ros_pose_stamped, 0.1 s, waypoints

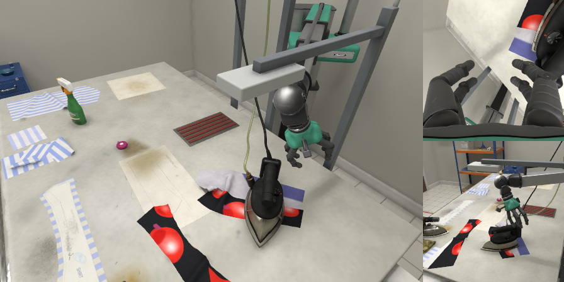R 929 -106 208, -23 45 -86, 4 -88 -47, 66, tips 19 -41 146, 18 41 146, -18 41 146, -18 -41 146. Camera 1549 -311 713, -78 -13 -61, -17 99 0
pose: {position: {x: 0.9287, y: -0.1064, z: 0.2085}, orientation: {x: -0.964, y: -0.045, z: 0.109, w: 0.238}}
gripper: {position: 0.0657}
thumb: {thumb_x: 0.0185, thumb_y: -0.0408, thumb_z: 0.1462}
index: {index_x: 0.0184, index_y: 0.0409, index_z: 0.1465}
middle: {middle_x: -0.0184, middle_y: 0.0411, middle_z: 0.1464}
ring: {ring_x: -0.0184, ring_y: -0.0408, ring_z: 0.1464}

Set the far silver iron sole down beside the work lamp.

finished: true
